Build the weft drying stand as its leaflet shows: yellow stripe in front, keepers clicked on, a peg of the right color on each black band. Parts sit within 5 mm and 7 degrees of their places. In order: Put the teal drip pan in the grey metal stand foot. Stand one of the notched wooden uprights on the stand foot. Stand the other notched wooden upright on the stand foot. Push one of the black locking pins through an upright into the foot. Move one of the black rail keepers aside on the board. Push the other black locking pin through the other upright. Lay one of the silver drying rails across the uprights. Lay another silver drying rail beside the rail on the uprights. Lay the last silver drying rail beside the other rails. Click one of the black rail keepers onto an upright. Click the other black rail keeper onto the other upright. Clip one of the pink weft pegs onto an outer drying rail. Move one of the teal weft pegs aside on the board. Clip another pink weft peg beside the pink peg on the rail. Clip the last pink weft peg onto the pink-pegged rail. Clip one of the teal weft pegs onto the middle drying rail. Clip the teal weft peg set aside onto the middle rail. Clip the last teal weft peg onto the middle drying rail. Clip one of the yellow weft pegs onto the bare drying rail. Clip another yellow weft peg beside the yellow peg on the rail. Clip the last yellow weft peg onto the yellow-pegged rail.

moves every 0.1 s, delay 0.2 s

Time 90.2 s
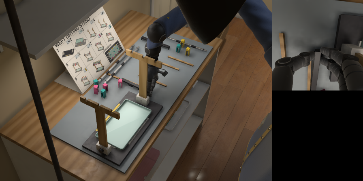C546 R517824560496600493449492414010t500483676i515516677m485515678e610700612

R501489499
R501480500
R503478503
R508483509
R515490522
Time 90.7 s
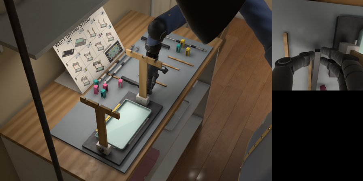C546 R517819560495600493449492414011t500483676i515516677m485515678e611698612

R522496533e534505512
R528499542500499500500e541506513
R530500544e542508512
R528502542t500519492i500485495m500485494e540511511
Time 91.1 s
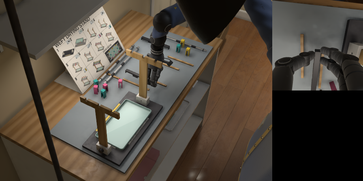C546 R524816571495600493449492414011t500483676i515516677m485515678e622698615

R524503536500500500500t500521490i500483493m500483493e534512509
R519503528t500523489i500481492m500481492
R513503519t500521490i500483493m500483493
R507502509t500516493i500487495m500487495
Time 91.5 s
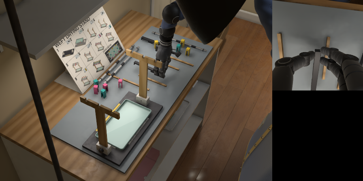C546 R536818590495600492450491414010t500483676i515516677m485515678e642703620

hold
hold
hold
R500502498502499499500
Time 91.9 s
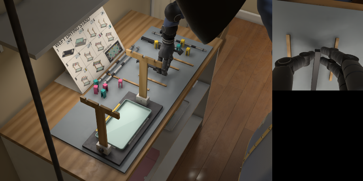C546 R538819593495600493450491414011t500483676i515516678m485515678e644704620

R500506498502498499500
R499509497503497499500
R500508498
R500505498502499500500
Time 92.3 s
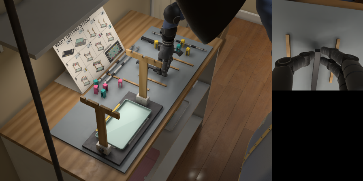C546 R538821592497600495451494413011t500483676i515516678m485515678e642704620

R501503499
R501501499
R501501499
hold
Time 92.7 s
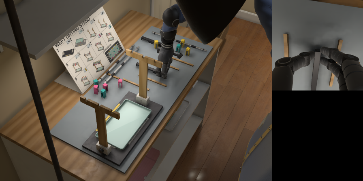C546 R538824592497600497453496412011t500483676i515516678m485515678e640704620

hold
hold
Rt500508497i500493498m500493498
Rt500499500i500499500m500499500
Rt500499500i500501500m500501500
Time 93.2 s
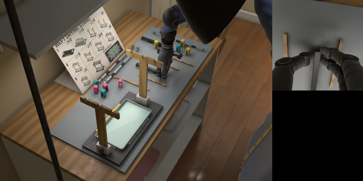C546 R538824592497600497453496412011t500483676i515516678m485515678e640705620

Rt500498500i500503500m500503500
Rt500497500i500504500m500504500
Ri500504500m500504500
Rm500504500
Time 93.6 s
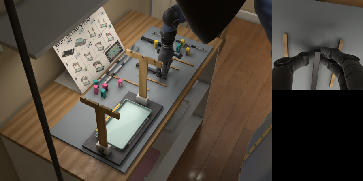C546 R538824592497600497453496412017t500479676i515519678m485518678e640705620

Rt500498500i500502500
Ri500502500m500502500
hold
hold
hold
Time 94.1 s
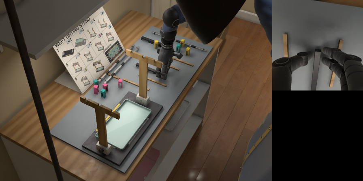C546 R538824592497600497453496412024t500476677i515523678m485522678e640705620

R500488499t500501500i500499500m500499500e502495499
R501477501501499500500e505490498
R502473512503496502500e512492499
R503476525504492503500i500499500e521497502
R504477541505489505500e526500502
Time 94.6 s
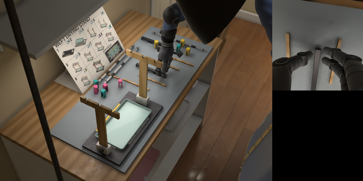C546 R538820593497600497453496412023t500477676i515522678m485522678e641702620

R505479551507489505500e530503503
R505481556508488506500e530507503
R505484558508487506500e530509503
R505487559508487506500e530513503
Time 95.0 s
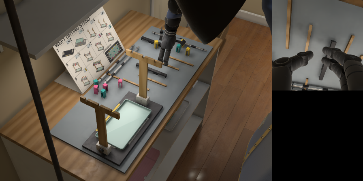C546 R540810612489599505468501405022t500477676i515522678m485522678e655702621

R505489559508487506500e528513502
R506493560508487506500e528524504
R506496560508487507500
R507500561509487507500
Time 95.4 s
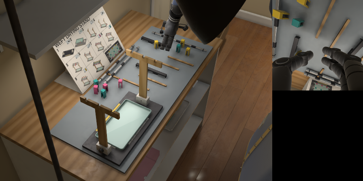C546 R541805635481598511484508402022t500477676i515521678m485522678e665705621

R506502561509487507500
R506505559509488507500
R506508559508488507500e515515500
R506511555508489506500e510512500
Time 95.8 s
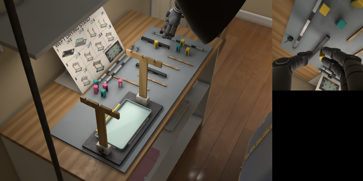C546 R544805661469594516502518402022t500477676i515521678m485522678e675715622

R505511549508490506500e508511500
R503512536507491505500e506516501
R501510522505493505500e505515501
R500506510503496503500e502511501
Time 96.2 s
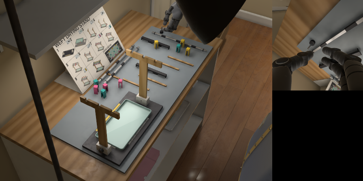C546 R547811687458589520518529406022t500477676i515521678m485522678e680721622

R500500502
hold
hold
hold
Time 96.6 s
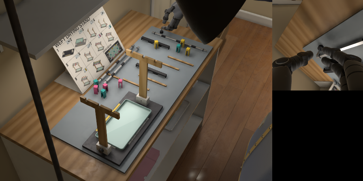C546 R547813692454587520522533408022t500477676i515521678m485522678e681724622

hold
R497506500
R493513502e487509503
R492514502e486509503
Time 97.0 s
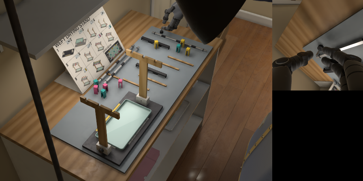C546 R546814692454586521522533408022t500477676i515521678m485522678e681724622

R494511502e489505502
R497503500e493502501
Re497500500
hold
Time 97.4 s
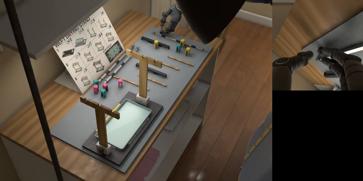C546 R543820693455587520522533408022t500477676i515521678m485522678e677726623

hold
R501499499t500504500i500496500m500495500
Rt500505500i500495500m500494500
Rt500505500m500494500
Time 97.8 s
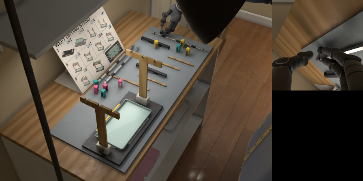C546 R543819693454586521522533408022t500477676i515521678m485521678e677726623

Rt500505500i500495500m500494500
Rt500505500i500495500m500494500
Rt500505500i500495500m500494500
Rt500505500i500495500m500494499
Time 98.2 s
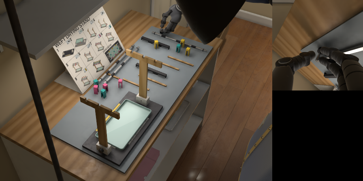C546 R543820693454587521522533408009t500484676i515516678m485514678e677726623

Rt500505500i500495500m500495499
Rt500505500i500495500
Rt500501499i500499499m500498499
Rt500503498i500499499m500495498
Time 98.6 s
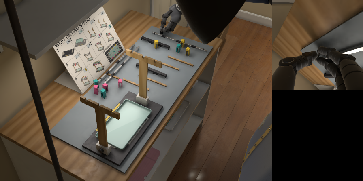C546 R543820693454587521522533408000t500489677i515510678m485509678e677726623

Rt500506496i500497498m500493497
hold
Rm500493497
Ri500498499
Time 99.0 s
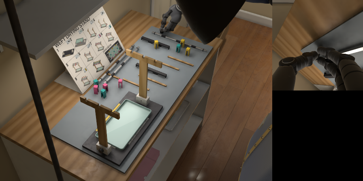C546 R543820693454587521522533408000t500490675i515507677m485509678e677726623

Rm500492497
R500497498t500505499
hold
hold
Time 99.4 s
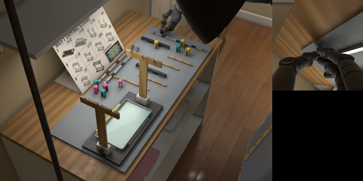C546 R543820693454587520522533408000t500491675i515506676m485509678e677726623

hold
R500488498501498499500
R497478494502495496500
R491470483503491492500
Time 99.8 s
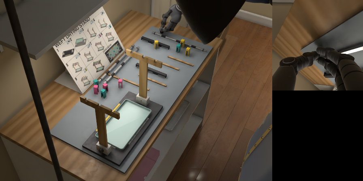C546 R543819693454587520522533408000t500491676i515506676m485509678e677726623

R484468472505487488500
R479468461506483484500
R478470455507480482500e451467498
R479475453507478481500e450465495
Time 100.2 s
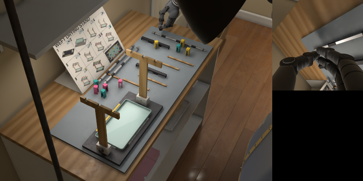C546 R539808685462591519540535415000t500491676i515506676m485509678e671720623

R483481454507478481500e450467493
R487488457508478481500e452471491
R488491458508478482500
R491496460507478482500
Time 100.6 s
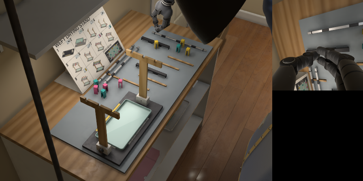C546 R531799665483596522575527440000t500491676i515506676m485509678e649703621

R493499462508478482500
R495504466508478482500
R496507469508479483500
R497512473507480484500e461490488
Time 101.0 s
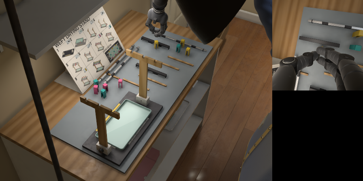C546 R528799651497596529593513466000t500491676i515506676m485509678e637697618

R498516476507480484500m500491496
R500521478508480483500
R501525479509482483500
R501528482509484482500e448504482
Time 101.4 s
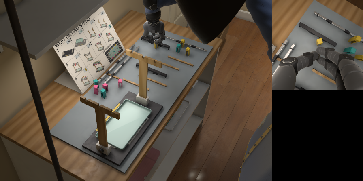C546 R526806641509591540600492496000t500491676i515506676m485509678e621692613

R501528485509487481500e442502476
R501521489508492484500e447501475
R501513493506495489500e458501478
R501508497503498494500e475503487
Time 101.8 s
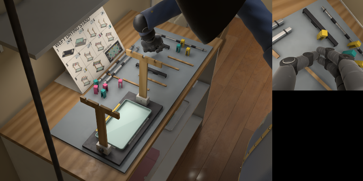C546 R527818635522581554593465515000t500491676i515506676m485509678e601692605

R502507499e487507495
hold
hold
hold
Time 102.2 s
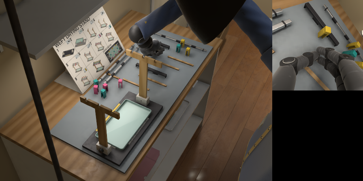C546 R528822634527577558589457515000t500491676i515506676m485509678e589692599

R500498498
Rt500503499m500493498
Rt500501500i500499500m500498499
Rt500499500i500501500m500501500
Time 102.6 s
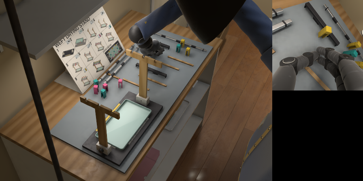C546 R527822634527577558589457516000t500491676i515506676m485509678e589692599

Rt500498500i500503500m500502500
Rt500497500i500504500m500503500
Rt500496499i500505500m500504499
Rt500494500i500507501m500506499
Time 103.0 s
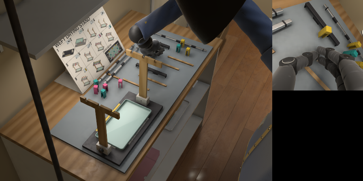C546 R527822634527577558589457516000t500489676i515507676m485511679e589692599

Ri500506501
Rt500496501i500505502m500503500
hold
Ri500502501
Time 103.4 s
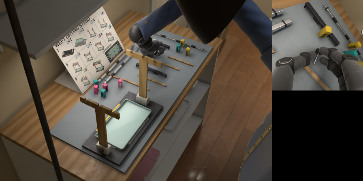C546 R527822634527577558589457515011t500483676i515515677m485517678e589692599

hold
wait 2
R498491495500500501500t500492500i500509500m500508500
R497485492498500503500t500491500m500509500
R498486494493501507500i500508500m500507500
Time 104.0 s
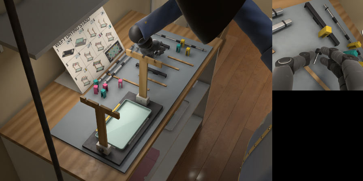C546 R527822634527577558589457515013t500482677i515516678m485517678e589692599

R502491501488502511500
R504491509484505514500
R506491514481508513500
R507491515480510512500
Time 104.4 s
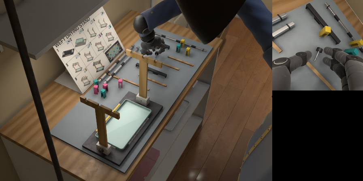C546 R527818633518586548594470518030t500473677i515525678m485525678e600689604

R509494514480512511500
R509498514481512510500e538518517
R509502512482511508500
R507503508485509507500
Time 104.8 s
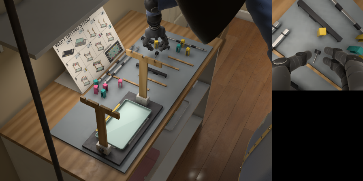C546 R529816639508598520599491508030t500473677i515526678m485525678e622694614

R505503505489506505500
R502501502495503503500
hold
hold
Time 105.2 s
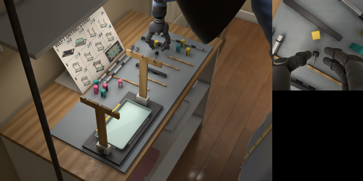C546 R532818642500600501600500498030t500473677i515526678m485525678e633700618

R500499498500496500500
R499501498499492500500
R498502498499489500500
R497503498500487500500
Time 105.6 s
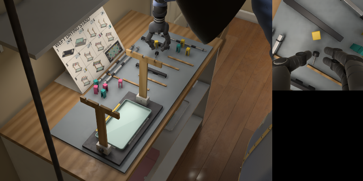C546 R531818642500600500600500501030t500473677i515526678m485525678e634701618

R498507497500489500500
R499511497500493501500
R500513498500496501500e498517504
R501511499e498518504
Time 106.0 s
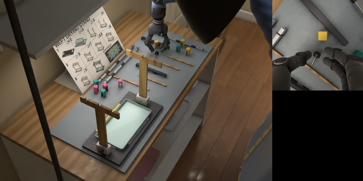C546 R530822641500600500598500518030t500473677i515526678m485525678e632702618

R501506499e497511502
Re497506501
hold
hold
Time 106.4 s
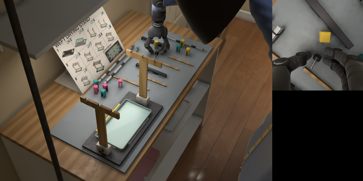C546 R530825641499600500598501519030t500473677i515526678m485525678e632706619

hold
Rt500499500
hold
hold
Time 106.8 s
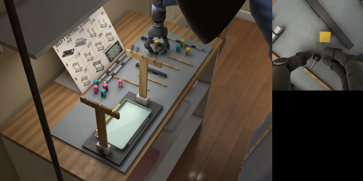C546 R530825641499600500598501519030t500473676i515526678m485525678e632706619

Ri500499500
Rm500499500
Rt500504500i500495500m500495500
hold
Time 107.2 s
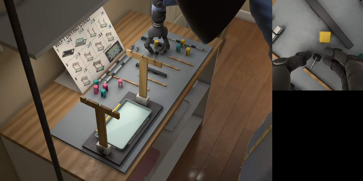C546 R530825641499600500598501519030t500473676i515526678m485525678e632706619

Rm500495500
Rt500504500i500494500m500495500
Rt500504500m500495500
Rt500504500i500494499m500495500
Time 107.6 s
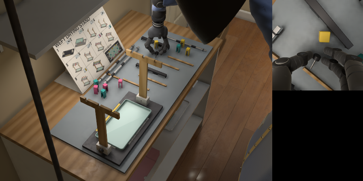C546 R530825641500600500598500519023t500477676i515525678m485520678e632706619

Rt500499500i500493499m500499500
Rt500499500i500493499
Ri500495500
Ri500495500
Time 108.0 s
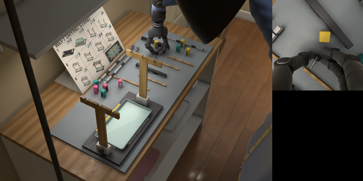C546 R530825641500600500598500519017t500479676i515518678m485518678e632706619

Ri500495500
Ri500495500
Ri500494500
Ri500493499
Ri500493499
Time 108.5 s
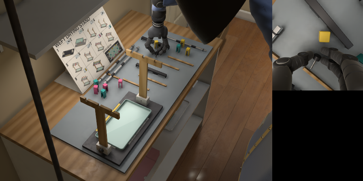C546 R530825641500600500598500519016t500478677i515516679m485518678e632706619

Ri500492499
Rt500501500i500498499
Rt500504499i500496498m500496499
Rt500507498i500494497m500494498
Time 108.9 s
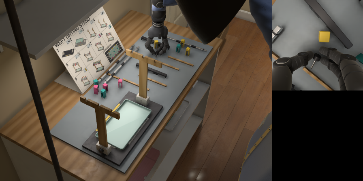C546 R530825641500600500598500519015t500478677i515513679m485518678e632706619

Rt500508497i500493497m500493497
Rt500506498
Ri500497499m500492497
hold
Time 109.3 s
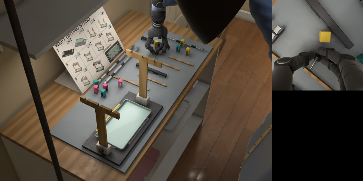C546 R530825641500600500598500519008t500481676i515506676m485518678e632706619

hold
R500487498
R499476495500501500500
R497472480500504500500
R495476463499507500500
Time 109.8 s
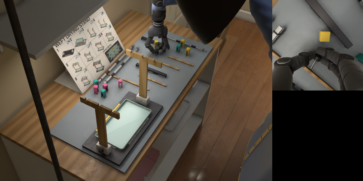C546 R530822641499600500598501519008t500481676i515505675m485518678e633706619

R493480447498508500500e498494498
R491485438498509500500e494493497
R491490433498509500500e491496497
R490494432498508501500e489500498
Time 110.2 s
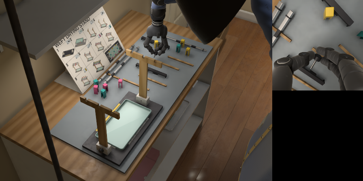C546 R527813624499600498600502509008t500481676i515505675m485518678e634702619

R490498432497507501500e485501497
R491501432497507500500e480501496
R492504432498506500500e477502495
R491506431498506501500e476503495
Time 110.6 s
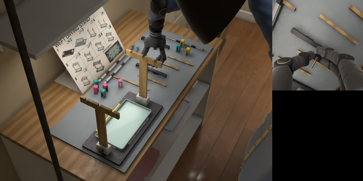C546 R523811596497600496600503498008t500481676i515505675m485518678e630700617

R492508435497506501500e475504494
R492509441497505500500
R493511454498504500500
R494510470499503500500
